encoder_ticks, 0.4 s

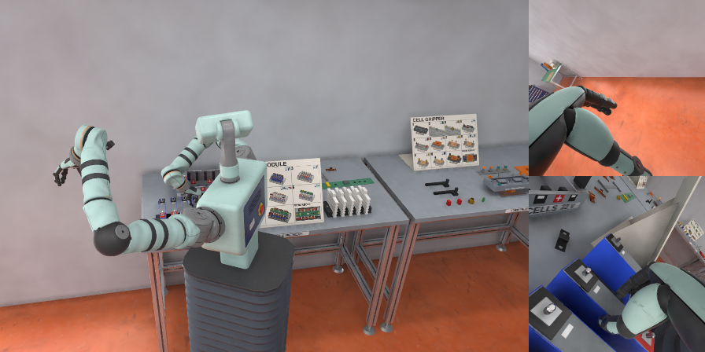R joints 76 68 -94 121 -117 115 -1, 287 -283 92, 0 0 -100, -87 -49 0, 11, tips 13 23 104, 12 57 105, 5 37 56. L joints 111 92 -57 107 140 -120 85, 400 300 527, 1 0 -100, -100 0 -1, 81, tips 13 10 103, 18 -89 104, 3 -90 105. Torso joints 316. Base. Camera -461 1245 1287, 23 -82 -52, -95 -30 4
2908,2821,983,3422,712,3356,2035,11,13,23,104,12,57,105,5,37,56,3307,3093,1404,3266,3645,685,3011,81,13,10,103,18,-89,104,3,-90,105,316,0,0,2048

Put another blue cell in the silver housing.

2943,2847,996,3448,736,3389,2027,0,15,43,97,15,38,99,5,37,54,3307,3095,1405,3268,3646,686,3010,81,13,10,103,18,-89,104,3,-90,105,316,0,0,2048
